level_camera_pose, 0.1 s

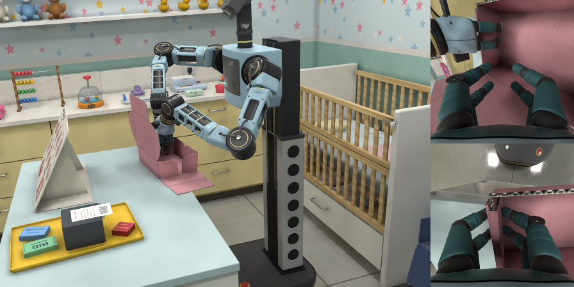R -259 631 1795, 0 100 0, 42 0 -91, 8, tips 19 -20 131, 19 5 129, -19 6 130, -19 -15 129. L -255 538 1668, -37 75 55, 37 66 -65, 32, tips 18 24 131, 19 -25 131, -19 -23 131, -19 24 131. Base. Camera 1481, -2 32 95, 100 5 0
R435658699500600500542500409008t500500500i500500500m500500500r500500500 L436634667463575555537566435032t500500500i500500500m500500500r500500500 B500500500

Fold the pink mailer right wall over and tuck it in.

R435658699500600500542500409004i500496498m500495498r500514494 L444633656479592533542539418032i500499500r500501500
